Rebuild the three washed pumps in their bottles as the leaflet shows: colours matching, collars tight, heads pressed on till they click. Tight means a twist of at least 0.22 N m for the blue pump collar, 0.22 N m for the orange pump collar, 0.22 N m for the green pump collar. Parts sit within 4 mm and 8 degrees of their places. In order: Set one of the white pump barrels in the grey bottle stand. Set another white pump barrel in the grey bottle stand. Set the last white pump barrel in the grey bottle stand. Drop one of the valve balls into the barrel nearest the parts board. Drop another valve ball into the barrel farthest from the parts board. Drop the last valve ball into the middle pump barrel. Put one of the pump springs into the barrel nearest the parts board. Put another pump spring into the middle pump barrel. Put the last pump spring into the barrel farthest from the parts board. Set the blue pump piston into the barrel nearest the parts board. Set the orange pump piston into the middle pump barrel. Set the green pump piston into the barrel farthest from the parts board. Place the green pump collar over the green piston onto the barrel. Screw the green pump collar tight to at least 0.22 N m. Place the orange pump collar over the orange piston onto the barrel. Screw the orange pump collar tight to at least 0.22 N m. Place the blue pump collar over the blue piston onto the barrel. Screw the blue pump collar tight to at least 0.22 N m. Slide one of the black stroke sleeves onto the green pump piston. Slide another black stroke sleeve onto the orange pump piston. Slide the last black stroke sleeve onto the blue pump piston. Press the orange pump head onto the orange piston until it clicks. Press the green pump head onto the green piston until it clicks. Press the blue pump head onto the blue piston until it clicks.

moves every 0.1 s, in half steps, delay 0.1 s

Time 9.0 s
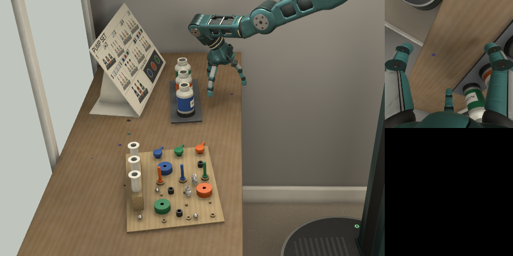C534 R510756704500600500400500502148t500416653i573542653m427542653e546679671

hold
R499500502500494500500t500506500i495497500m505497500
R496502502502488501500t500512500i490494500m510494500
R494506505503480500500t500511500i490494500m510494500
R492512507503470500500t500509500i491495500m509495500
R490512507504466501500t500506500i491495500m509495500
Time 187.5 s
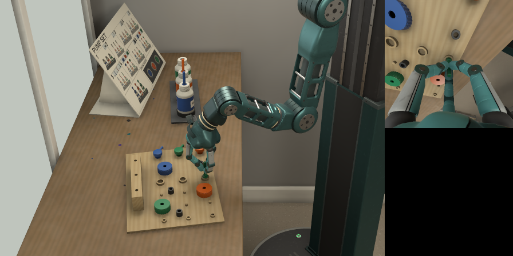C534 R491758582500600500600500490002t500492651i508504652m491505651e563729603

R500450554500514500500
R498454583500522500500
R497460598500528500500
R499466602500530500500
R498470603500528500500
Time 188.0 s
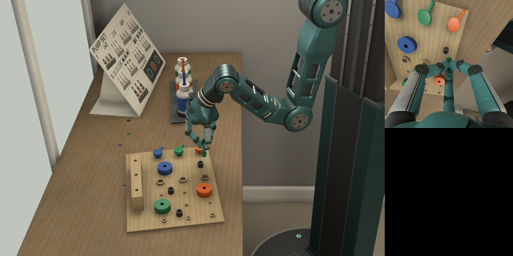C534 R491745601499600499596500472002t500492651i508504652m491505651e559728606

R498472603500528500500
R498472603500528500500
R498470600500528500500
R498470603501528498500
R498472603501528498500
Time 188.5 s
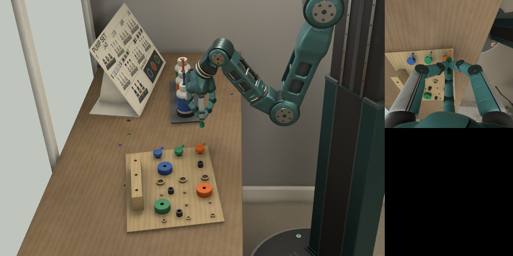C534 R491737630499600498585500448002t500492651i508504652m491505651e550726614

R498474600502528501500
R497472602502526501500
R497472602501524498500
R497472602501524498500
R497474602502522501500
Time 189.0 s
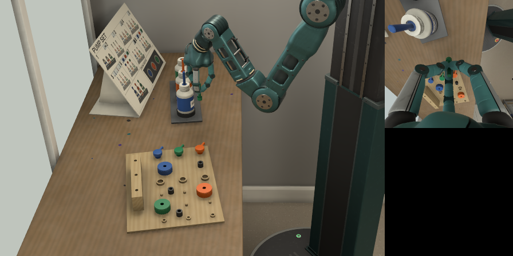C534 R490730655499600498571499430002t500492651i508504652m491505651e542722624

R495474601502522501500
R492474601503520500500
R488476603503520500500
R483480604501520498500
R477484602503518500500
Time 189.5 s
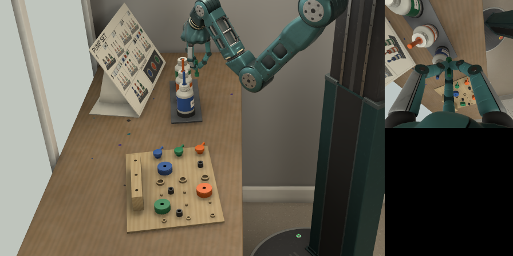C534 R488723687499600498553499416002t500492651i508504652m491505651e533710644

R471488600503516500500
R465492598503516500500
R459500596503516500500
R459508589503514500500
R471516563503510500500
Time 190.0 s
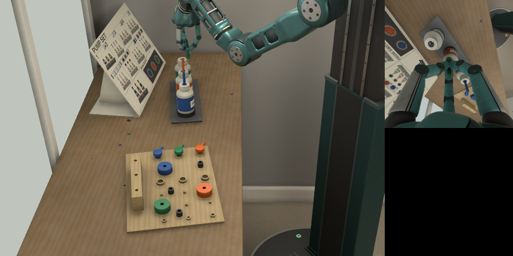C534 R478721714500600499540499408002t500492651i508504652m491505651e525693659

R481520536503506502500
R488516516
R495510506502502501500
hold
hold
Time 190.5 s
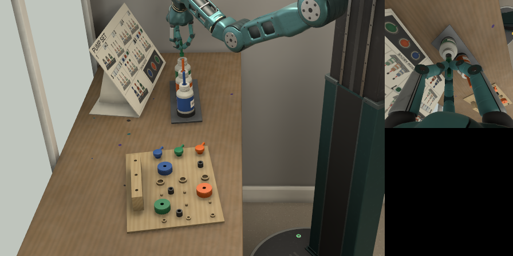C534 R475725722500600500535500406002t500492651i508504652m491505651e524689661

hold
hold
hold
hold
hold
R502508501
